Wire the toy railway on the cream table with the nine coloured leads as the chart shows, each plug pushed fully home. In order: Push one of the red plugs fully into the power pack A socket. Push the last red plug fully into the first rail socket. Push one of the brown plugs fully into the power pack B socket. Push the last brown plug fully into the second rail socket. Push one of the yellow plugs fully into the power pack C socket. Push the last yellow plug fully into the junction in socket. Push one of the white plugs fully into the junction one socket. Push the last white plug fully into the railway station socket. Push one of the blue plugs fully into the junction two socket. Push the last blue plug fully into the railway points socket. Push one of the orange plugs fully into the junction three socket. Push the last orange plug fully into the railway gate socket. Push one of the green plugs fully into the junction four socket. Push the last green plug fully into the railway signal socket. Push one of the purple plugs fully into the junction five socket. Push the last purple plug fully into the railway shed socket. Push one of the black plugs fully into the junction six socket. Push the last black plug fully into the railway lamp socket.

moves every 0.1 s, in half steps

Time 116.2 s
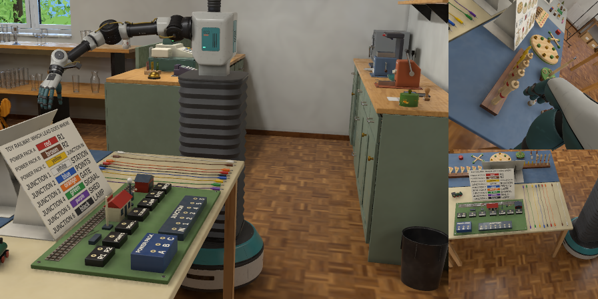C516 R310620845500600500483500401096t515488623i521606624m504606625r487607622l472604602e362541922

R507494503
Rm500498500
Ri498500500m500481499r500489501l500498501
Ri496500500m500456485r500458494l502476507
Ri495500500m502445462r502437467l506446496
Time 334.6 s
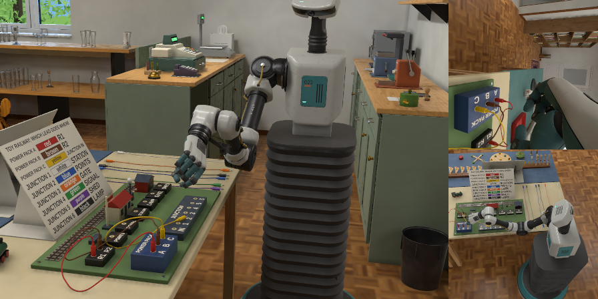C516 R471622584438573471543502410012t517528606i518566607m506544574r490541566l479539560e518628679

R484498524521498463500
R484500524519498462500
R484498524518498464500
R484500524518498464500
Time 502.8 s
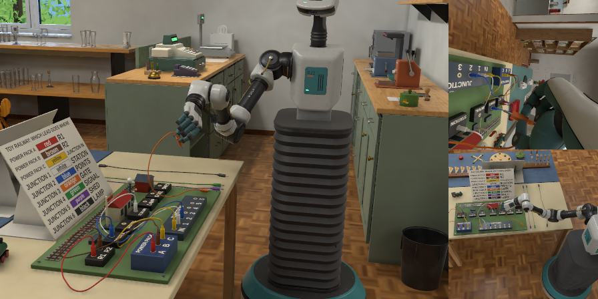C516 R466613651434563460548495413000t519535606i519556608m507545563r490544555l478542551e512623751

R510582418493510525500
R511582421493510525500
R516588425493508523500
R518592436495508519500
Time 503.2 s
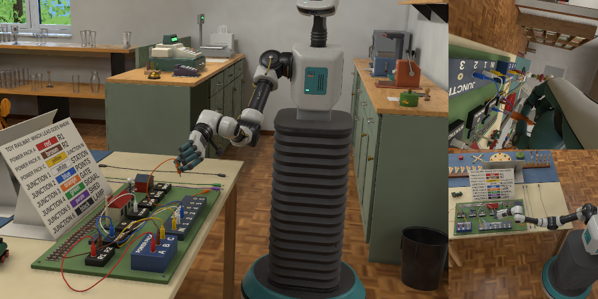C516 R467630635422550462543499410000t519535606i519556608m507545563r490544555l478542551e526623743

R525592458496504511500
R528588478
R519570495
R511552498t501512494i502488492
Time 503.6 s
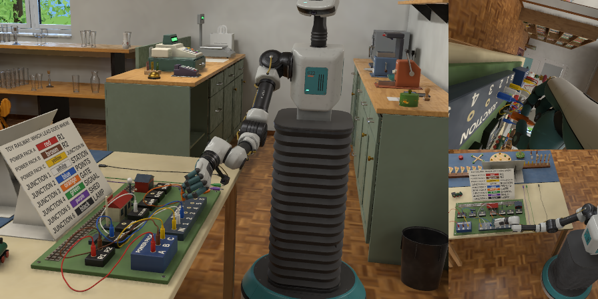C516 R471648629419545463541500409000t519535606i519556608m507545563r490544555l478542551e531623740

R504524500t501507497i501492495m500500499
R504508501t501506497i501493495
hold
R501496503
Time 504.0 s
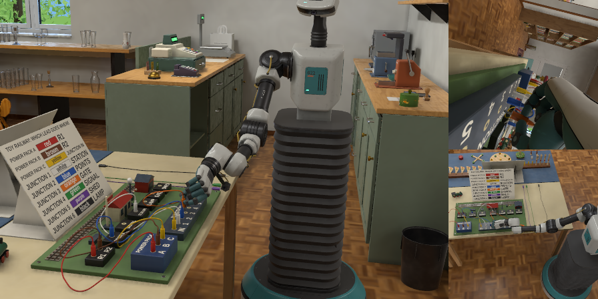C516 R471652629419545463541500409001t519535606i519556608m507545562r490544555l478542551e532623740

hold
hold
hold
hold
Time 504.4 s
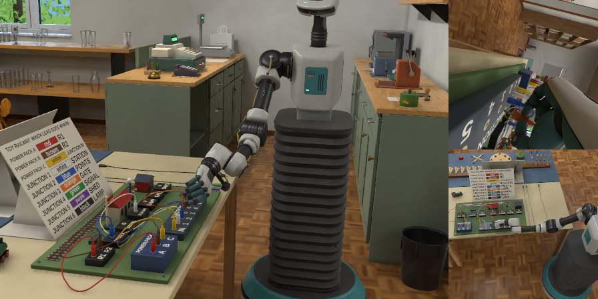C516 R471652629419545463541500409001t519535606i519556607m507545562r490544555l478542551e532622740

hold
hold
hold
R505498504
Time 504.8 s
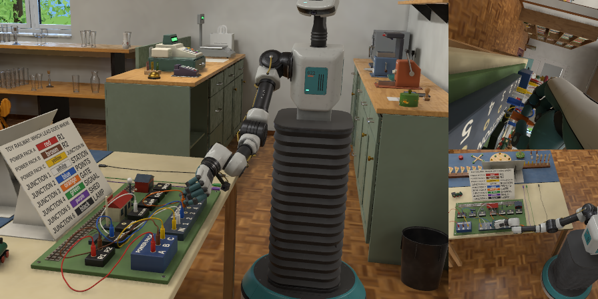C516 R471652629419545463541500409001t519535606i519556607m507545562r490544555l478542551e532622740

R506500507
R504502506
R503502503499500502500
R501504503
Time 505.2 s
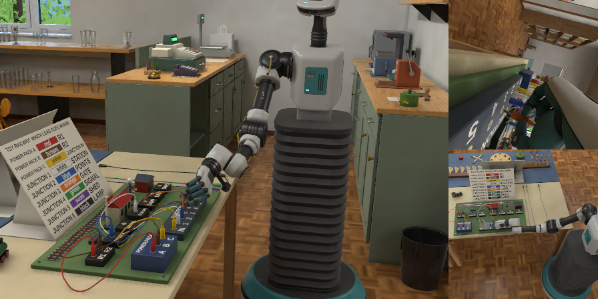C516 R471653629419545463541500409001t519535606i519556607m507545562r490544555l478542551e532623740

R504502501
R501500503
hold
R501496503
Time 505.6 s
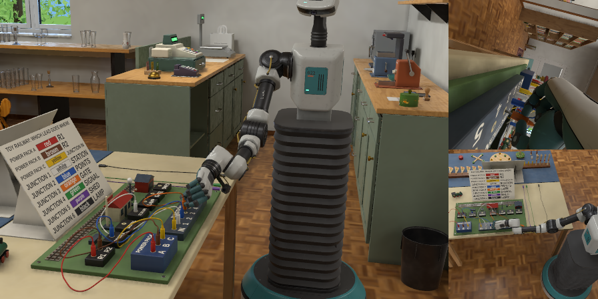C516 R471654629418544463541500409001t519535606i519556607m507545562r490544555l478542551e532623740

hold
hold
hold
hold
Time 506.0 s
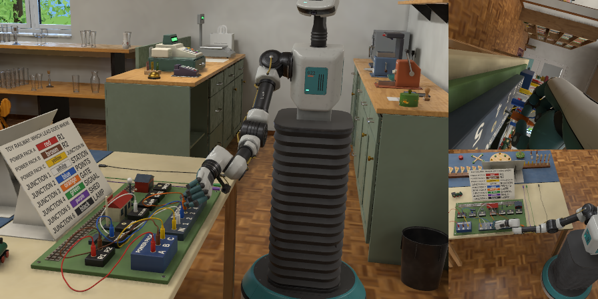C516 R471654629418544463541500409001t519535606i519556607m507545562r490544555l478542551e532623740

hold
hold
R503496503
R505498504501500498500
R507500505
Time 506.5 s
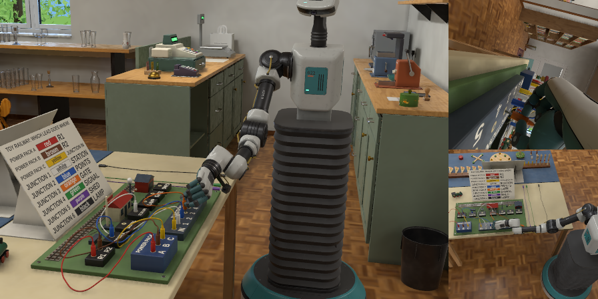C516 R472654629419545463541500409001t519535606i519556607m507545562r490544555l478542551e532623740

R507500503
R506502502
R503502503t500509496i502491495m500500501r500499500
R503506503t500510495i502490494
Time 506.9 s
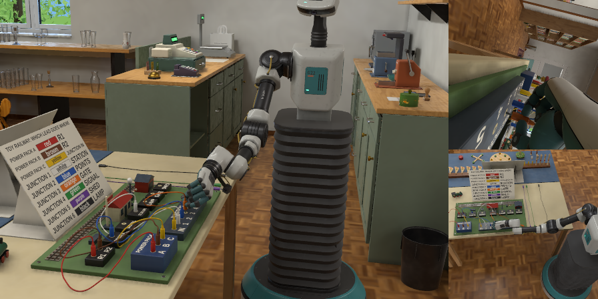C516 R472654629419545463541500409001t519535606i519556608m507545562r490543555l478542551e532623741

R501508503t501512494i503488493
R500508504t502514493i503487492
Rt502515492i503485491
Rt502516491i503485489
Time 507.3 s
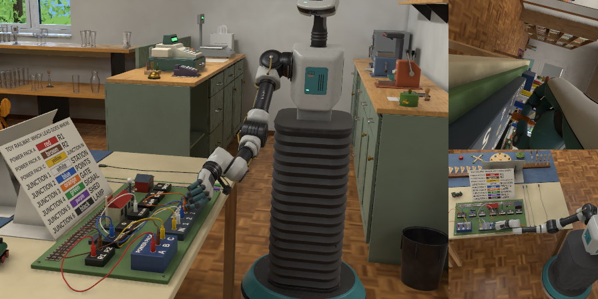C516 R472656630419545463541499409000t518535606i519556608m507545563r490543556l478542551e532623740

hold
Ri503484489
R503504503
R502508505
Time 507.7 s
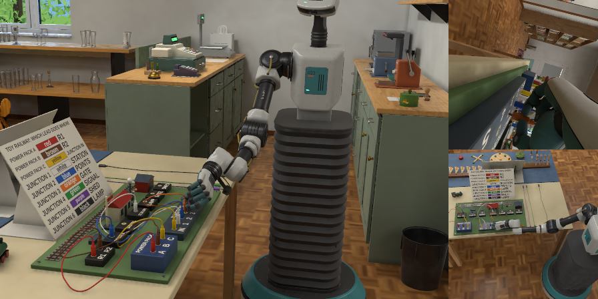C516 R472656629419545463541499409000t518536606i519556608m507545563r490543556l478542551e532623740

R504512506
R504516506502500501500
R502518505
R502520505
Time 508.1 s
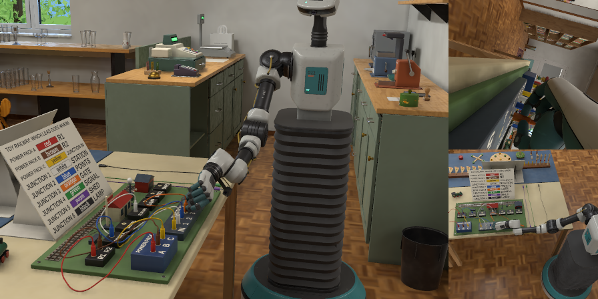C516 R472656629419544463541499409000t516536606i519556608m507545563r490543556l478542551e532623740

R502522507
R502524507
hold
hold
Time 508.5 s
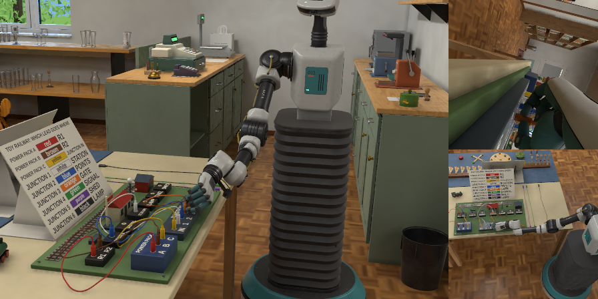C516 R472658630419545463541500409000t515536606i519556608m507545563r490543556l478542551e532623740

hold
hold
R499500504t504512494i502488492
R497490501t502504498i501495497
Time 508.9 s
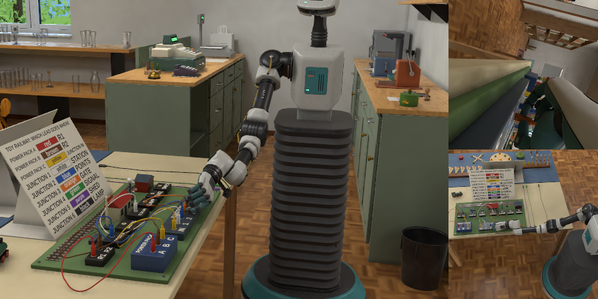C516 R472658629419545463541500409000t517535606i520557608m507545563r490543556l478542551e532623740

Rt499499500i499501500
R499492502500500500500t499496502i498503500
Rt499495501i499506500
R503490503t500493501i498509500m500499505r500498504l501498502
